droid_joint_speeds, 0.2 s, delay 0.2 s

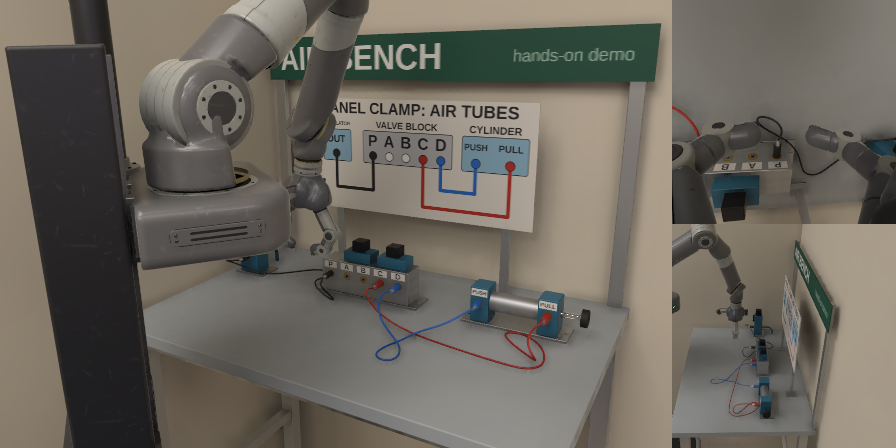R joints -22 49 37 118 140 -32 152, 312 402 147, -8 9 -99, -62 78 12, 41, tips 0 -33 158, 30 124 157, 0 31 160, -30 125 157. Torso joints 969. Base. Camera -45 -841 577, 32 91 -28, 94 -34 -3

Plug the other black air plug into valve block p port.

done
